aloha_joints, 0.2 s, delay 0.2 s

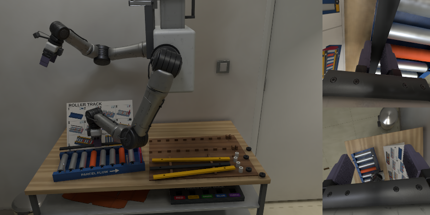R joints 77 18 -52 90 48 -107 52, 635 -90 540, 50 0 -87, 0 -100 0, 94. L joints 21 -1 -47 83 15 -98 -125, 421 -32 81, 0 0 -100, -14 99 0, 21. Torso joints 520. Base. Camera 95 1270 810, -2 -93 -37, -100 4 -3
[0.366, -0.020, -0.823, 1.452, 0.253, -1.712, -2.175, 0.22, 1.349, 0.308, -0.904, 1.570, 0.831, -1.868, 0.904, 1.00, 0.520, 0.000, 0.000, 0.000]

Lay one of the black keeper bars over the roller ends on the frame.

[0.352, -0.030, -0.816, 1.391, 0.233, -1.652, -2.194, 0.15, 1.348, 0.308, -0.904, 1.570, 0.830, -1.868, 0.904, 1.00, 0.521, 0.000, 0.000, 0.000]
